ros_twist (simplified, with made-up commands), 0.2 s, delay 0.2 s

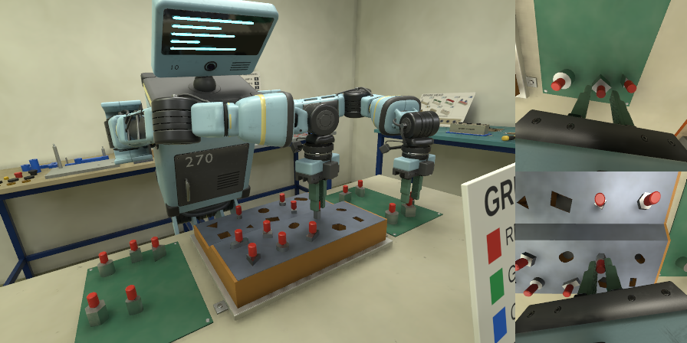R 488 131 104, -1 -1 -100, -23 97 -1, 15. L 531 439 59, -1 0 -100, 4 100 0, 34. Base. Camera 945 -258 378, -85 43 -29, 47 88 -7

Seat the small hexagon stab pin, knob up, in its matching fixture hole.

right_twist: {linear: {x: 0.000, y: 0.000, z: -0.024}, angular: {x: 0.00, y: 0.00, z: 0.00}}
right_gripper: {position: 0.011}
left_twist: {linear: {x: 0.000, y: -0.001, z: -0.019}, angular: {x: 0.00, y: 0.00, z: 0.00}}
left_gripper: {position: 0.034}
cmd_vel: {linear: {x: 0.000, y: 0.000}, angular: {z: 0.00}}
